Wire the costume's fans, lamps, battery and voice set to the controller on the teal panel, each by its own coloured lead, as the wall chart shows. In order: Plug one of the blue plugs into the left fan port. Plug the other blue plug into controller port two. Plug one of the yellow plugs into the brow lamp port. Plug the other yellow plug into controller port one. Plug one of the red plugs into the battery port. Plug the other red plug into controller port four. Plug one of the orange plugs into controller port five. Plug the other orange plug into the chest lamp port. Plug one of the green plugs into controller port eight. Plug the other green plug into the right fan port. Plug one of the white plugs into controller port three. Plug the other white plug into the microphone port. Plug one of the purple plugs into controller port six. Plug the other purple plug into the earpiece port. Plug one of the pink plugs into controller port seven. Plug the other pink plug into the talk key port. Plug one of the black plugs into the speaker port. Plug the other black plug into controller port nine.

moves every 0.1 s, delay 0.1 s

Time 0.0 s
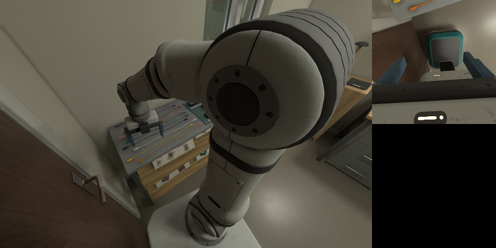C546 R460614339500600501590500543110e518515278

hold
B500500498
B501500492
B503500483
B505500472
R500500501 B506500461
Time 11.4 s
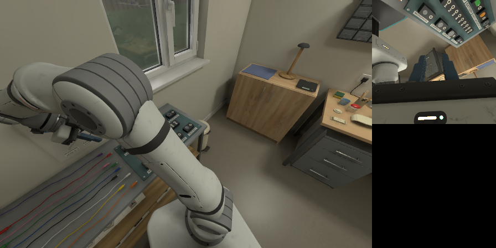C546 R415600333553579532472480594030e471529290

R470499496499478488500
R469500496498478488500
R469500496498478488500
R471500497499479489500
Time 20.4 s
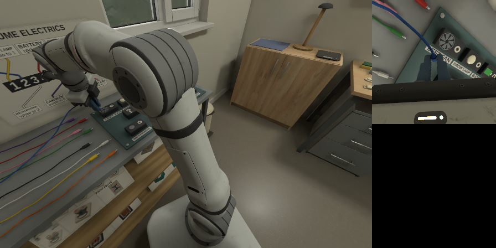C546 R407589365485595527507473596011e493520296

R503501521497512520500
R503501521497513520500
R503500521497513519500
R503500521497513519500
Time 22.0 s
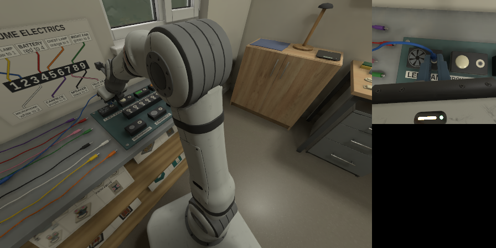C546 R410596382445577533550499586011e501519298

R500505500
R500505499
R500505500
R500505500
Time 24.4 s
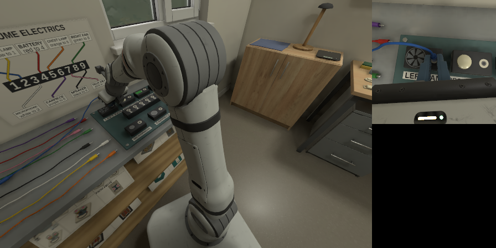C546 R409599382446578532551499586012e499519299

hold
hold
hold
R501498499
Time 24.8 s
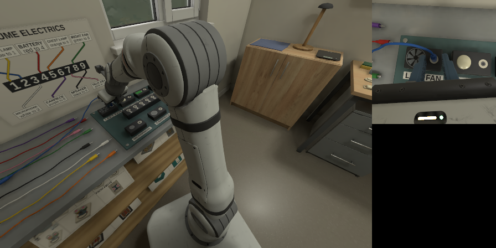C546 R409599382446578533551499586030e499519299

R503495498
R506487495499500500500
R509476490498501500500
R506468482496503499500
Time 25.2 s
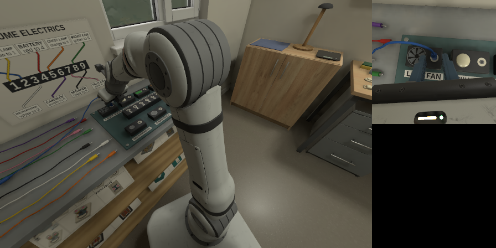C546 R411595380446578532551500586030e503518296

R500466473492506497500
R492472467487509496500
R487481463482513495500
R483489460480514494500
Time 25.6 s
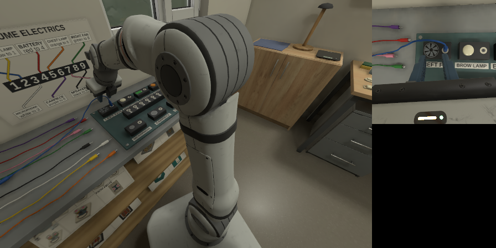C546 R410582369452584526560509580030e504517291

R481495459479515494500
R481498460479515494500
R480499461479515494500
R478499462479514494500
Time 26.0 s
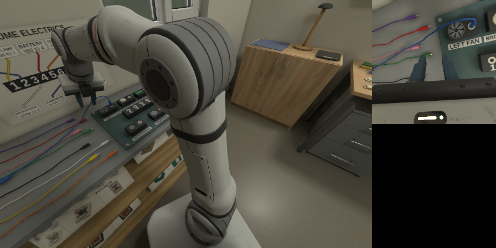C546 R403580352464593509577524559030e497518292

R477500463478514494500
R475500464478515494500
R474499466479515495500
R473499467479515495500
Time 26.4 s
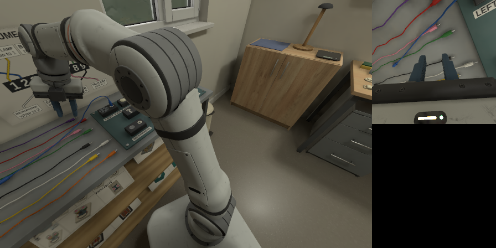C546 R393579336472595487590531532030e487522296

R471500468479515495500
R470502470479514494500
R470504471479514494500
R470508473479515495500
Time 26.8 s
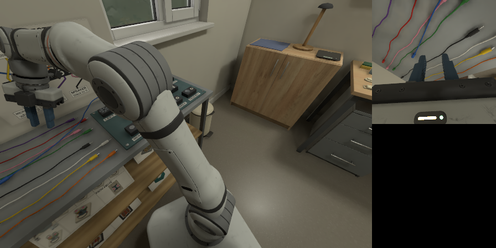C546 R381580323475590464596528503030e476528300

R470512475479515495500
R472517477479515495500
R474523480479515494500
R479528484480514495500
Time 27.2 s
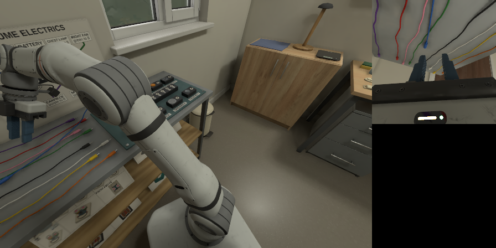C546 R368586313472578445595516474030e466535303

R485532490482513496500
R491528495486511497500
R496520498491507498500
R499512499496503499500
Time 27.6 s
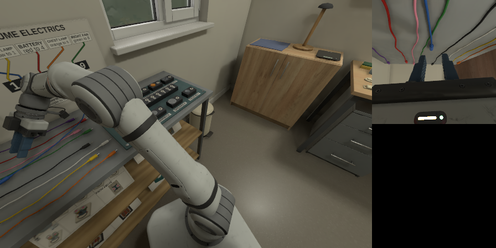C546 R363598309466566433590502456030e463538306

hold
hold
R500499500500500500500
hold
R498501495500501500500
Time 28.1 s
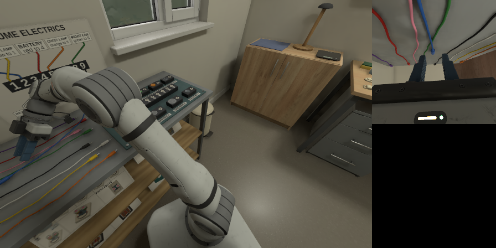C546 R362600308465564432589500454030e462539307

R495503488500502500500
R491506479500502500500
R487508473500503500500
R486509471500504500500
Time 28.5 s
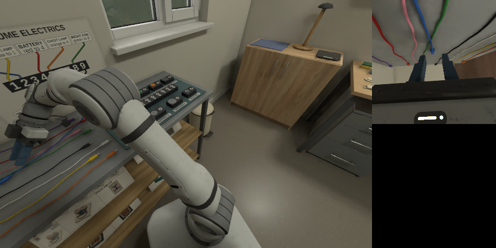C546 R359602302463564433588500452030e461538303

R488509473500504500500
R491509481500503500500
R495509490
R499506496
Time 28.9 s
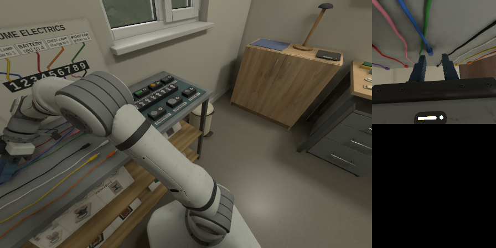C546 R355606292460564434586500448030e460538299

R502502497
R505500497
R506500497
R505500498
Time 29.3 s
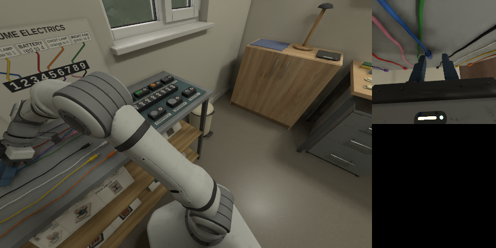C546 R356607291460564434585500448030e461537299

R501501499
R499503500
R499505500
R500504500
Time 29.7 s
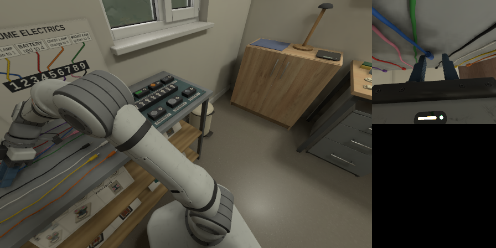C546 R356608291460564434585500448030e461537299

hold
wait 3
R500501500500500500470
hold
hold
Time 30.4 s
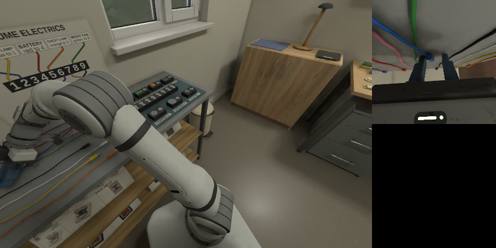C546 R356608291460564434585500448030e461537299

hold
hold
hold
R501500499
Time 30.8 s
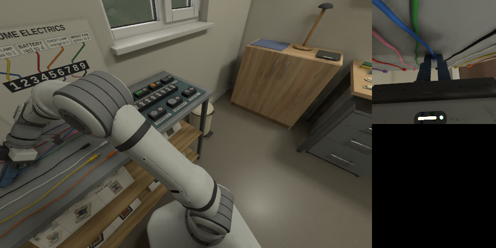C546 R356608291460564434585500448011e461537299

R501496500
R501490500502499500500
R503477503505496501500
R508467507509493502500
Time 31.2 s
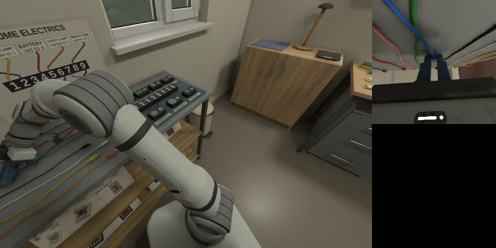C546 R357606291461565435586501449011e462536298

R516464516514489504500
R523467523518487505500
R529475530519486505500
R533482535520485505500
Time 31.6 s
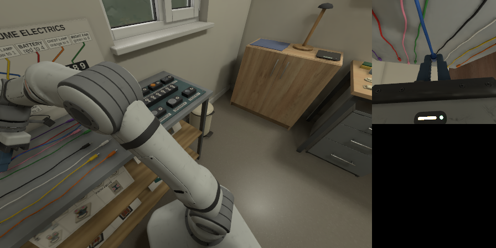C546 R364591299466576445592516465011e470530297

R536490537520485504500
R537495538520485504500
R537499539520485505500
R537500539520485505500
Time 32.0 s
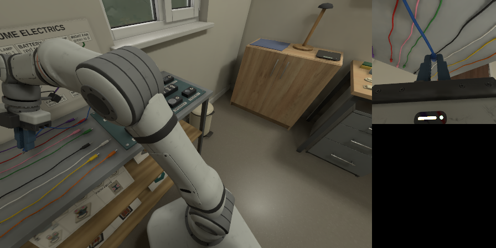C546 R379588315470587462595529493011e481525296

R537501539520486504500
R537501539521486504500
R537501540521486505500
R537500540520485505500
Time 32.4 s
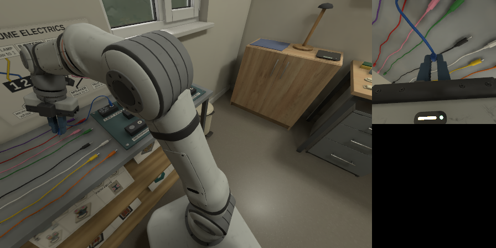C546 R395588331470594482592534522011e493520293

R537501540520485504500
R537501540520486504500
R537500540520486505500
R537501540520486505500
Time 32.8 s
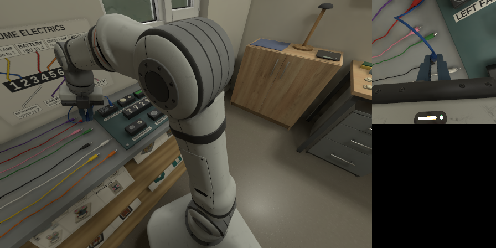C546 R410588348465594502581529550011e504517290

R537501540521486505500
R537501541521486505500
R536501541520486505500
R535502540520486504500
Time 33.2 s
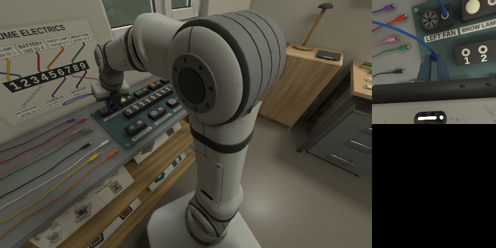C546 R426588365455587520566517573011e513515285

R531506535518488504500
R526512528515490504500
R516516517510493502500
R507516508505497501500
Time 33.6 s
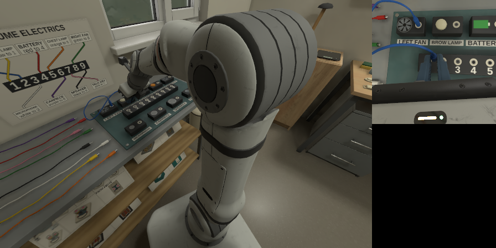C546 R438592378446578532552501585011e515515285

R501514502502499500500
R500510500
R500506499
R500504500
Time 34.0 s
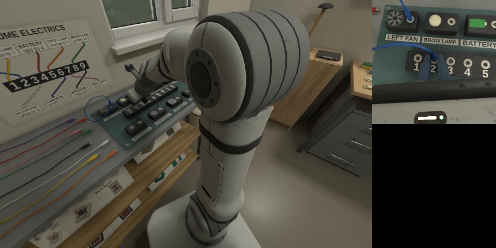C546 R439596380445577533550499586011e514515286

hold
hold
hold
hold
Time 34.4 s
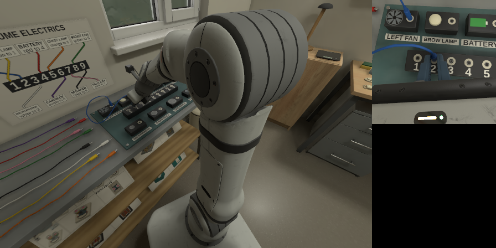C546 R439597380445577533550499586011e514515287

hold
hold
R500507500499500499500
R500512500499500498500
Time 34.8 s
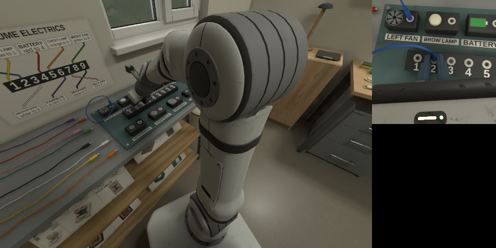C546 R439597380445577533550499586011e514515287

R500512500498500497500
hold
R500502500499500499500
R500499500500500500500
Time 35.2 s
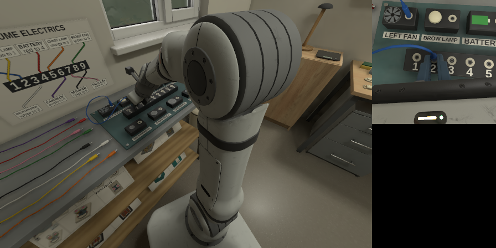C546 R439599380446577533550499586011e513515288

R500498500
hold
R500498500500500501500
hold
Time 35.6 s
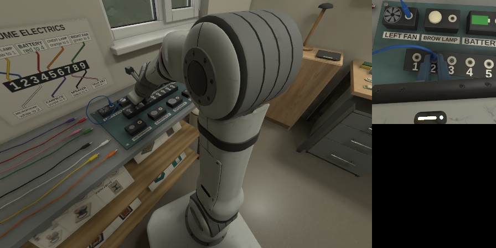C546 R439599380446578532550499586011e514515287

hold
R500498500500500500519
hold
hold
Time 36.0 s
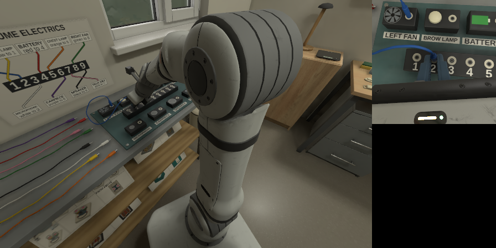C546 R439599380446578532550499586011e514515287

hold
hold
hold
R501500499
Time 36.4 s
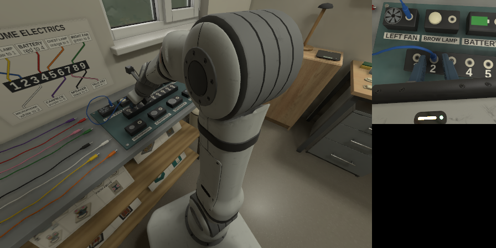C546 R439598380445577532550499586030e514515287

R502497498
R504492496
R507485491501500499500
R509480484501499498500
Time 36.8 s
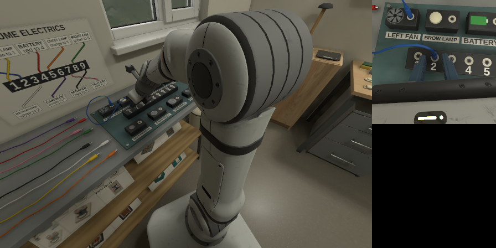C546 R441595378446577533550499586030e516515284

R505482473501496495500
R500489465501493490500
R495495462502490485500
R493498462503488482500
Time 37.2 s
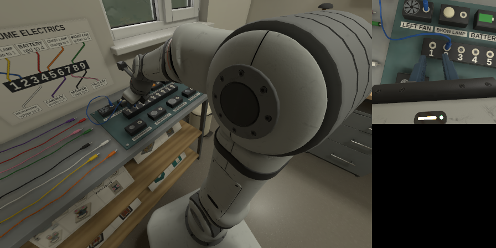C546 R441590364454583530541490591030e521515275

R491501464503487480500
R491502466503486479500
R490504467503486478500
R490504468503486478500
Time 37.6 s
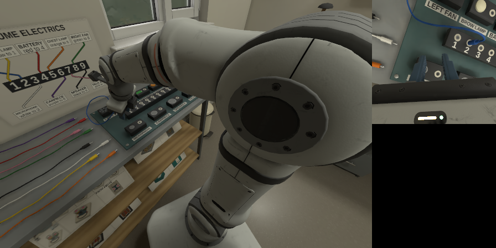C546 R437590350475593528518476595030e521515275

R488505468503486479500
R487505469503486479500
R486505470503486479500
R484504471503486479500
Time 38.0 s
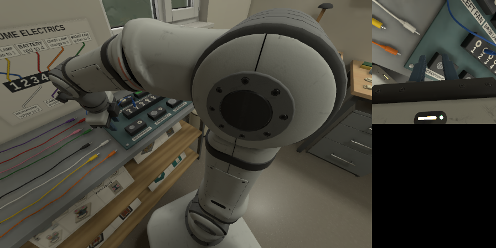C546 R432592336499595530490470595030e514515279

R483504471503486479500
R482504472504486479500
R481503473504486479500
R480502474503487479500
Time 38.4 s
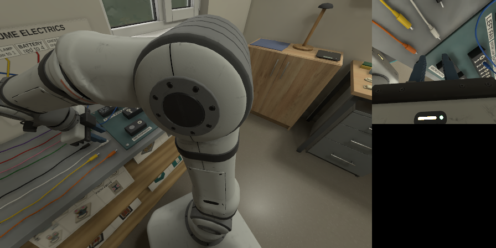C546 R424594324521590538461472588030e499517281

R479502474503487479500
R479502475503486479500
R478502475503486479500
R478504477503487479500
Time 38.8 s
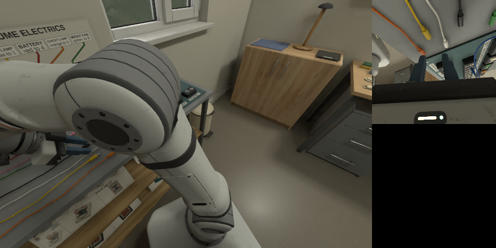C546 R415594314539578548438484577030e481522279

R480508479504487480500
R483511483503489483500
R489511489502492489500
R494510495501496494500
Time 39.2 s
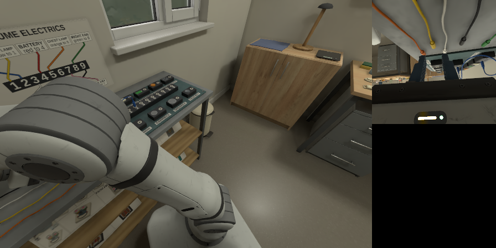C546 R408598306548565558424498565030e468530275

hold
R500502500500500499500
hold
hold
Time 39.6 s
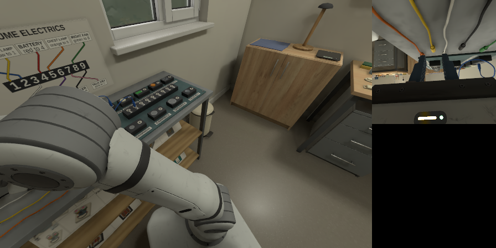C546 R408600306549564559423499564030e466531274

hold
hold
R505503506500499500500
R511507513
R517510519500498500500
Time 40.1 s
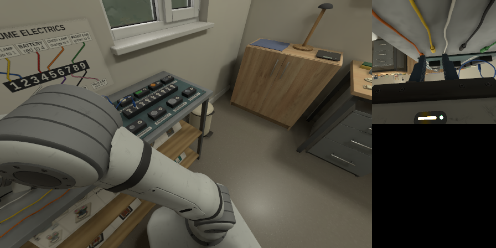C546 R410601309549564560423499564030e467530275

R518512520
R514513515
R507513508
R502510502
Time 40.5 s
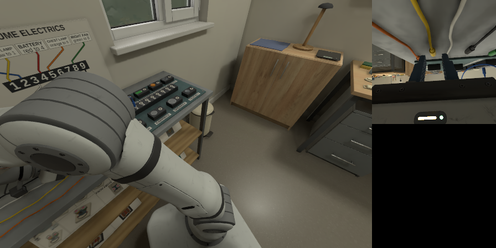C546 R415606315548564560422499563030e470528277

R501506501
R500503500
hold
hold
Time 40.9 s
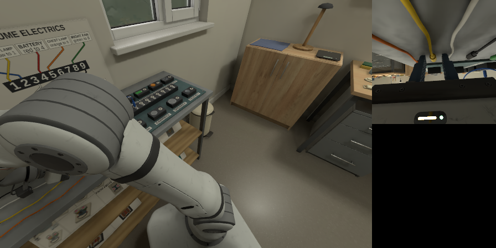C546 R415608315548564560422499563030e470528277

R500501500500499500470
hold
hold
hold
hold
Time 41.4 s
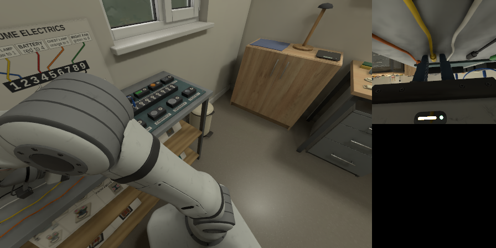C546 R415608315548563561422500562012e470528277

hold
R500498500
R500494500500501501500
R500483501499503504500
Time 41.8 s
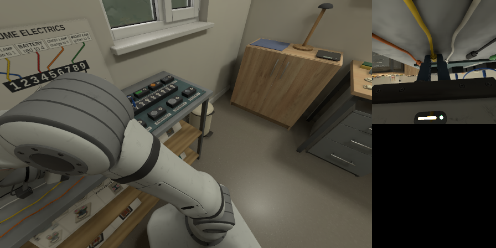C546 R416607315548564561422499562011e470528277

R501471502499505508500
R502460504499508512500
R502455506499511515500
R502454510498513518500
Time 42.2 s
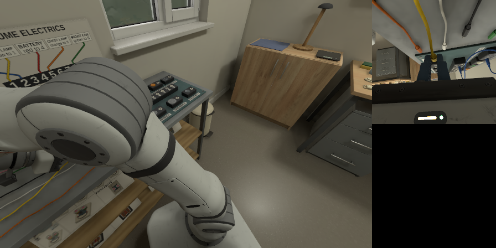C546 R416592316543572554430488571011e480523279

R503455515498514519500
R503457520498514519500
R503461524499514519500
R504465530499514519500
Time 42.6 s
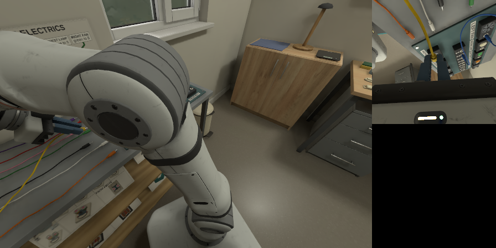C546 R417574324531584544452474584011e490519282

R505471535498513519500
R505479541498513519500
R505486544499514519500
R505493546499514519500
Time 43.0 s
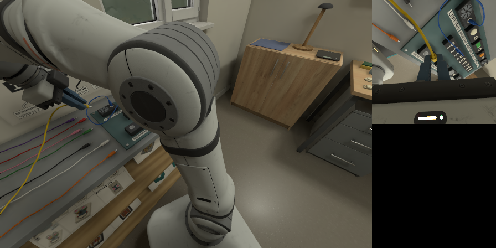C546 R419564341514592537478467592011e497518285

R505497547499514519500
R505500547499514519500
R505501548499513519500
R505501548499513519500
